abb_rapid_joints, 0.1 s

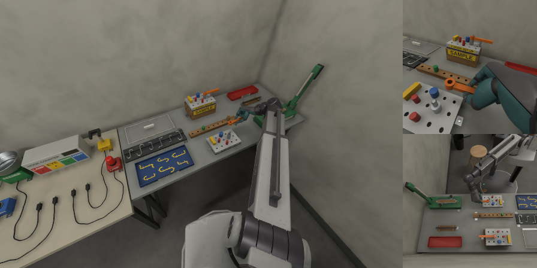R joints 23 87 128 47 -80 -41, 670 -88 118, -18 47 -87, 92 39 2, 0, tips 15 38 121, 16 64 122, 7 32 71, -8 29 65, -17 31 56. Torso joints 590. Base. Camera 30 167 785, 63 -3 -78, -5 -100 0
MoveAbsJ [23.0,87.3,127.9,46.9,-80.0,-41.2], vmax, fine, tool0;
g_MoveTo 0.0;
Set_thumb [15.2,37.7,121.1];
Set_index [15.6,63.6,122.4];
Set_middle [6.7,32.3,70.6];
Set_ring [-7.7,28.6,64.6];
Set_little [-16.6,30.6,56.3];
Set_torso [590.1];
Set_base [0.0,0.0,0.0];

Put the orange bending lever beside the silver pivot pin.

MoveAbsJ [24.0,86.3,93.0,47.4,-80.0,-42.3], vmax, fine, tool0;
Set_thumb [16.2,50.2,116.5];
Set_index [17.3,50.9,119.5];
Set_middle [6.7,32.2,70.5];
Set_ring [-7.8,29.3,63.1];
Set_little [-16.1,30.6,56.9];
